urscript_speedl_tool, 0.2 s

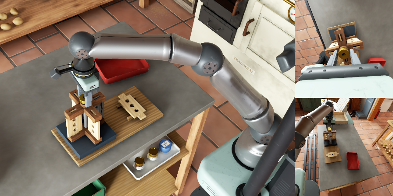R -115 967 829, 0 100 0, -54 0 84, 39. Base. Camera 1183, 7 75 66, 100 -9 0

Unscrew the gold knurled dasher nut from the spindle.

speedl(in_tool([0.000, 0.000, 0.000, 0.00, 0.00, 0.00]), a=5)
rq_move(210)
set_base([0.000, 0.000, 0.00])
